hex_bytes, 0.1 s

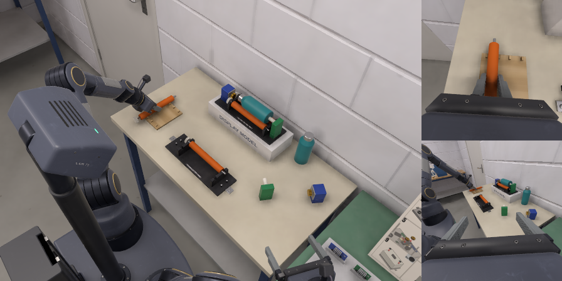R 212 906 382, -27 30 91, 96 2 27, 110. L -226 1150 1110, 45 80 40, 67 0 -74, 25. Base. Camera 1176, 1 78 63, 100 -1 0

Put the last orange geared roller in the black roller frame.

7EB82C8B47F27C480800085080E797800805811DF6800800800
